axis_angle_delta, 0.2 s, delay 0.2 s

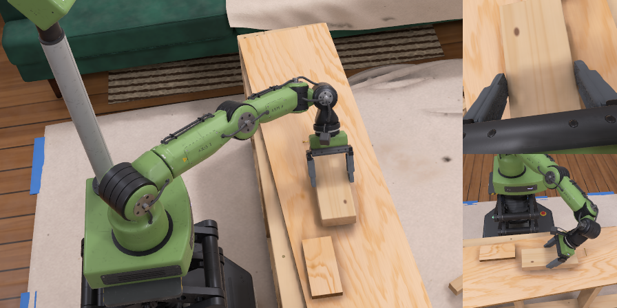R 510 139 632, -1 -61 -79, -100 2 0, 89. Camera 295 -987 2220, -2 62 -78, 99 -10 -10

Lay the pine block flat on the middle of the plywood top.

position: 0.0 0.1 -1.4; rotation: -0.96 0.26 -0.08 0.1; gripper: 7.9
